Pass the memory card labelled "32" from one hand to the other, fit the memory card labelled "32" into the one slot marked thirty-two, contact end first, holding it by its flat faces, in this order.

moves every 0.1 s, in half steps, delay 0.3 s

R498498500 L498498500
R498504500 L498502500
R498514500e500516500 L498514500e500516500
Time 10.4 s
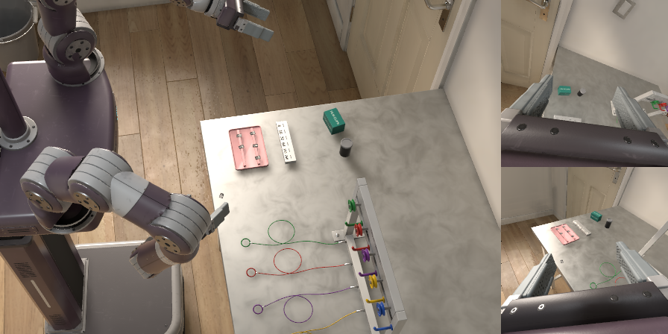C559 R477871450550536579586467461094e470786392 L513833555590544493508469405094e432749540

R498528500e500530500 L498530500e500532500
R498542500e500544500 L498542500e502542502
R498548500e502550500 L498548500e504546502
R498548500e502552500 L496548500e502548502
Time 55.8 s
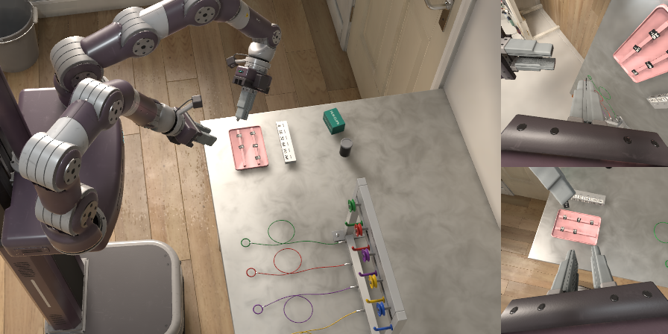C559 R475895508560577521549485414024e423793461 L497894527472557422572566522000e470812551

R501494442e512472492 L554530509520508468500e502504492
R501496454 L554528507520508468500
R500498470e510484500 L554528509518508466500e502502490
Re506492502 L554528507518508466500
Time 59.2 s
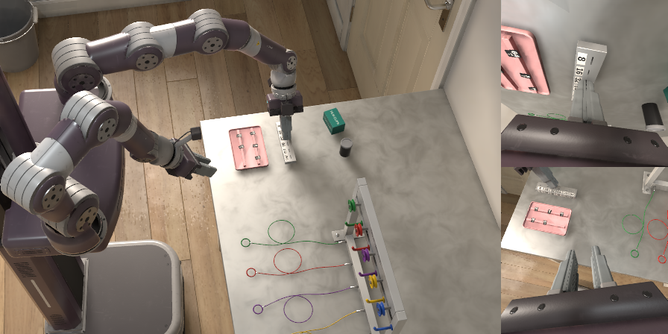C559 R476893485560577521549485414024e423786448 L528925533508587451598500517000e475828544

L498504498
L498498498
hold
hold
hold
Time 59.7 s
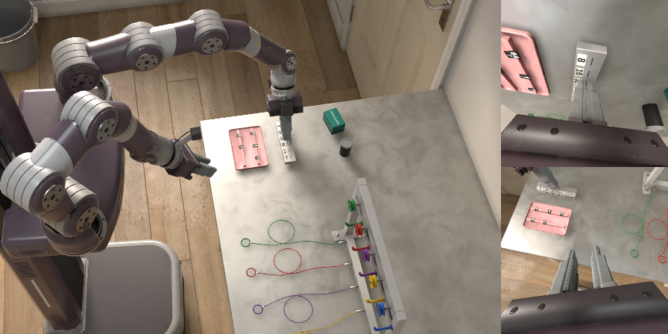C559 R475893485560577521549485414024e423786448 L528925533509587451598500517000e475829544

hold
hold
L498498498500500500516
hold
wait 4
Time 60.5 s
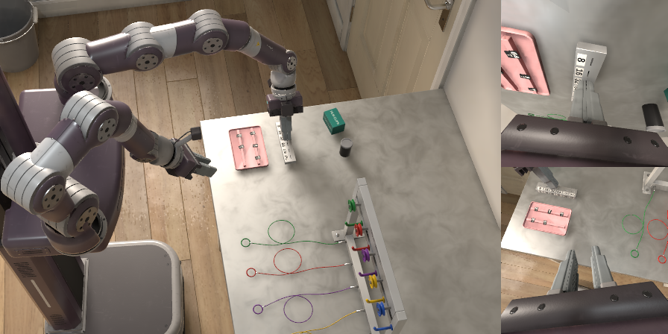C559 R476893485560577521549485414024e423786448 L528925533508587451598500517000e475829544

L498494498
L498478498
L498458500
L498438506
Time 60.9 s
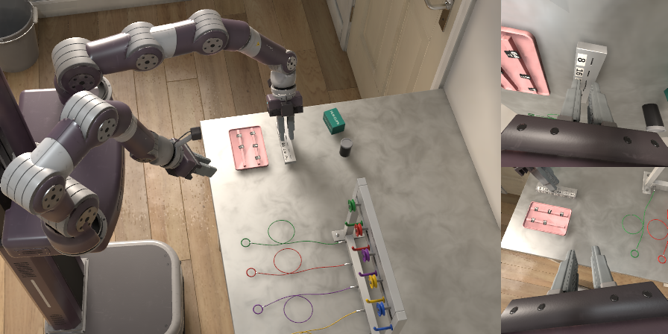C559 R476893485560577521549485414024e423786448 L528925533508587451598500517016e475829544

L496428512
L496430512
L496444510
L496470504
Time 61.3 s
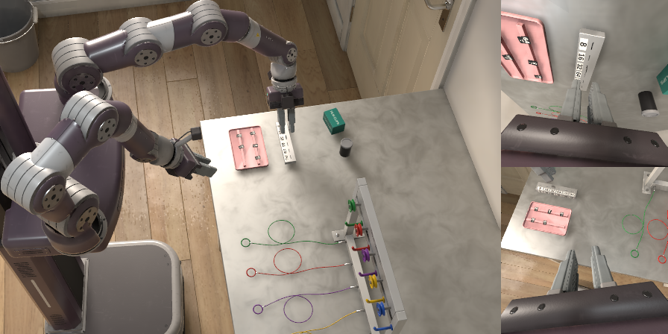C559 R476893485560577521549485414024e423786448 L528915534509587451598500518016e474821544

hold
hold
hold
hold
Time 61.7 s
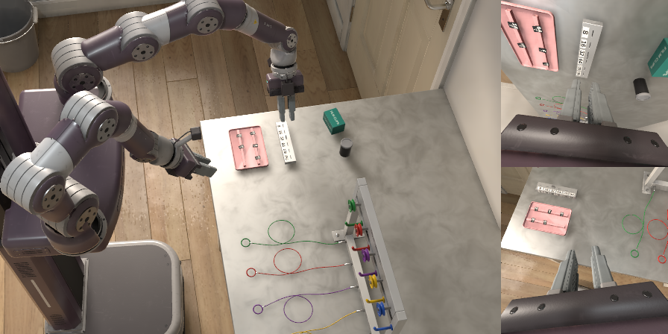C559 R476893485560577521549485414024e423786448 L528906536509587451598500517016e472812545

hold
hold
hold
hold
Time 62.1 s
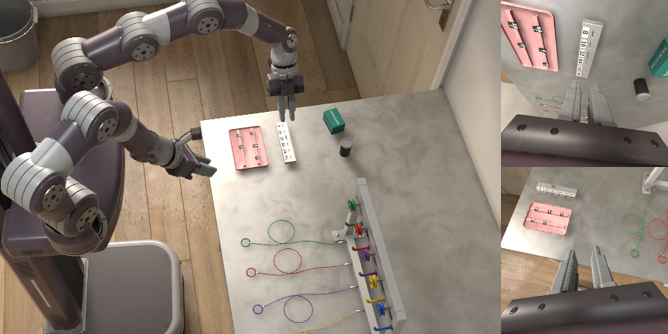C559 R476893485560577521549485414024e423786448 L528906536508587451598500517016e473812545

hold
hold
hold
hold
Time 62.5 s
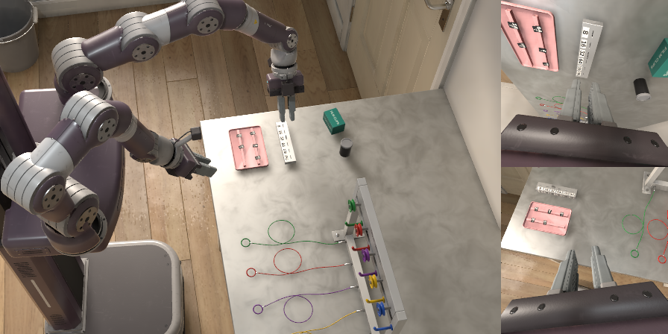C559 R476893485560577521549485414024e423786448 L528906536508587451598500517016e473812545

done
